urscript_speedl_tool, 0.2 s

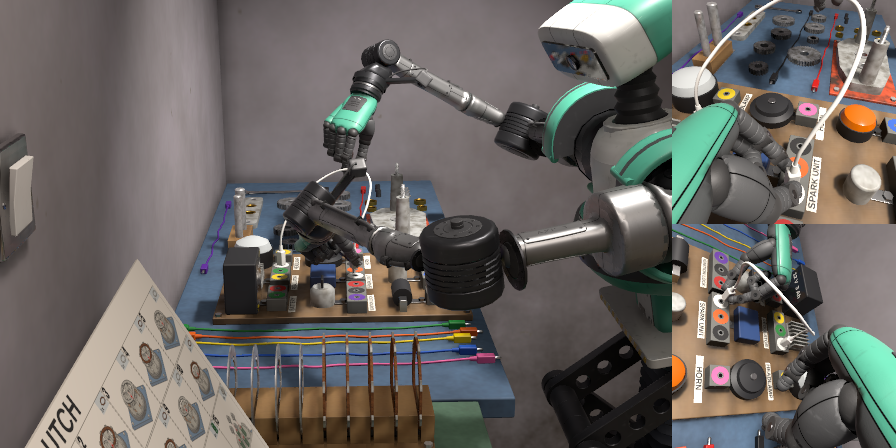R 24 426 1729, -8 100 4, -51 0 -86, 12, tips 15 28 124, 15 66 125, 6 44 74, -10 40 66, -21 39 59. L 17 531 1541, 54 77 35, 50 4 -87, 1, tips 15 -36 124, 16 -59 126, 7 -44 66, -10 -42 58, -21 -40 53. Base. Camera 591, 0 29 96, 100 2 0

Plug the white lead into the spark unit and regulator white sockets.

speedl(in_tool([0.001, 0.000, -0.002, 0.00, 0.00, 0.00]), a=5) # right
rq_move(223) # right
set_thumb([0.000, 0.000, 0.000]) # right
set_index([0.000, 0.000, 0.000]) # right
set_middle([0.000, 0.000, 0.000]) # right
set_ring([0.000, 0.000, 0.000]) # right
set_little([0.000, 0.000, 0.000]) # right
speedl(in_tool([-0.001, 0.002, 0.000, 0.01, 0.03, 0.01]), a=5) # left
rq_move(255) # left
set_thumb([0.000, 0.000, 0.000]) # left
set_index([0.000, 0.000, 0.000]) # left
set_middle([0.000, 0.000, 0.000]) # left
set_ring([0.000, 0.000, 0.000]) # left
set_little([0.000, 0.000, 0.000]) # left
set_base([0.000, 0.000, 0.00])
